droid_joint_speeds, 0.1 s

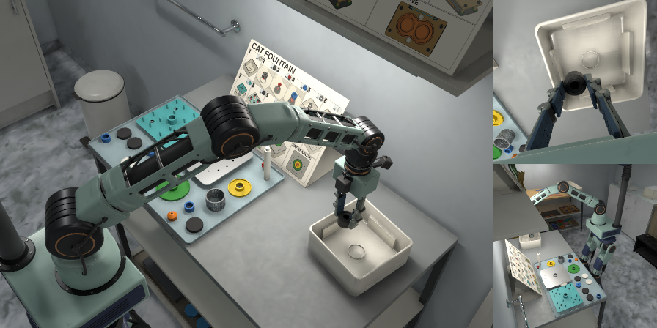R joints 27 56 11 65 -10 60 -11, 618 -235 135, -1 1 -100, -9 -100 -1, 40. Torso joints 416. Base. Camera -137 -694 1205, 46 52 -72, 74 -67 -1

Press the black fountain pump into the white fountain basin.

[0.08, 0.51, -0.05, -0.57, 0.02, 0.06, -0.09, 0.78, 0.001, 0.000, 0.000, 0.00]
